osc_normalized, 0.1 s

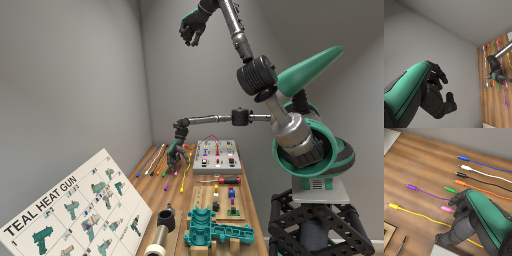R 592 62 48, -53 33 -78, 85 30 -44, 49, tips 15 3 125, 15 91 125, 6 43 74, -10 40 66, -21 39 60. L 478 136 597, 34 20 -92, -72 68 -12, 11, tips 18 -28 106, 18 -65 108, 6 -43 75, -10 -40 66, -21 -39 60. Base. Camera 126 1005 536, 37 -89 -27, -93 -37 -5

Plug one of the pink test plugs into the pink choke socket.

[-0.016, -0.006, -0.018, 0.000, 0.000, 0.000, -0.03, 0.000, 0.000, 0.000, 0.000, 0.000, 0.000, 0.000, 0.000, 0.000, 0.000, 0.000, 0.000, 0.000, 0.000, 0.000, 0.000, 0.000, 0.000, 0.000, 0.000, 0.000, 0.77, 0.000, 0.000, 0.000, 0.000, 0.000, 0.000, 0.000, 0.000, 0.000, 0.000, 0.000, 0.000, 0.000, 0.000, 0.000, 0.000, 0.000, 0.000]
